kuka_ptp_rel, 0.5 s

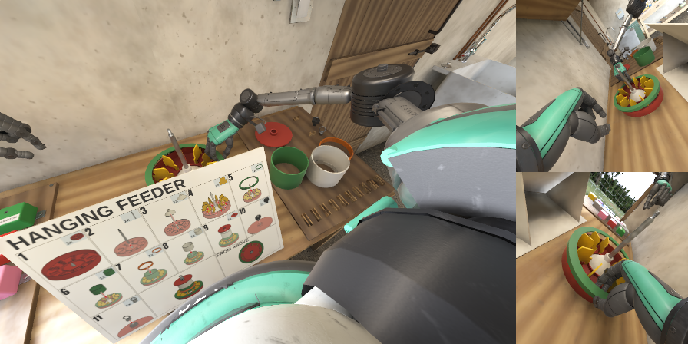R joints 82 47 -102 76 139 -52 -86, 511 -152 47, 1 18 -98, 4 98 18, 14, tips 15 31 124, 24 59 125, 6 60 124, -11 43 56, -22 42 51. L joints 79 54 -69 69 132 -75 -72, 557 230 240, 6 -34 -94, -16 93 -34, 5, tips 15 -33 125, 16 -61 126, 6 -44 75, -10 -40 66, -22 -39 60. Torso joints 319. Base. Head -31 50. Camera 88 -40 518, 50 -33 -80, -52 -85 3

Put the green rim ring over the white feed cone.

R: PTP_REL {A1 1.69, A2 0.63, A3 -1.56, A4 2.88, A5 -3.29, A6 2.05, A7 2.86}
R: GRIP(0.0)
R: SET_thumb({thumb_x -1.6, thumb_y 0.4, thumb_z 0.2})
L: PTP_REL {A1 0.00, A2 0.07, A3 0.00, A4 0.14, A5 -0.01, A6 0.05, A7 0.05}
L: GRIP(4.4)
